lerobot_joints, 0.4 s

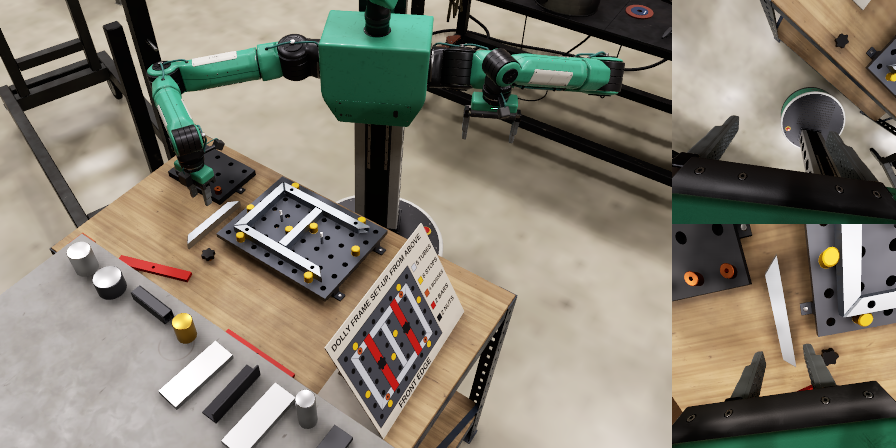R joints 74 74 -68 107 -92 97 61, 521 -448 137, 1 0 -100, 48 88 0, 48. L joints 126 72 -91 126 -61 109 -121, 382 333 331, 0 0 -100, 0 -100 0, 110. Torso joints 616. Base. Camera 1726 176 1411, -67 -13 -74, -16 99 -3
{"right_j1.pos": 74.3, "right_j2.pos": 73.7, "right_j3.pos": -68.2, "right_j4.pos": 107.4, "right_j5.pos": -92.4, "right_j6.pos": 97.2, "right_j7.pos": 61.1, "right_grip.pos": 44, "left_j1.pos": 126.2, "left_j2.pos": 71.8, "left_j3.pos": -91.5, "left_j4.pos": 126.3, "left_j5.pos": -60.5, "left_j6.pos": 108.7, "left_j7.pos": -120.6, "left_grip.pos": 100, "t1.pos": 616.0, "forward.pos": 0.0, "left.pos": 0.0, "turn_left.pos": 0.0}

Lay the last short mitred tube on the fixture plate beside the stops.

{"right_j1.pos": 71.2, "right_j2.pos": 74.6, "right_j3.pos": -73.4, "right_j4.pos": 108.6, "right_j5.pos": -95.5, "right_j6.pos": 89.7, "right_j7.pos": 61.7, "right_grip.pos": 44, "left_j1.pos": 126.3, "left_j2.pos": 71.7, "left_j3.pos": -91.5, "left_j4.pos": 126.2, "left_j5.pos": -60.5, "left_j6.pos": 108.7, "left_j7.pos": -120.6, "left_grip.pos": 100, "t1.pos": 615.6, "forward.pos": 0.2, "left.pos": -0.1, "turn_left.pos": 0.0}
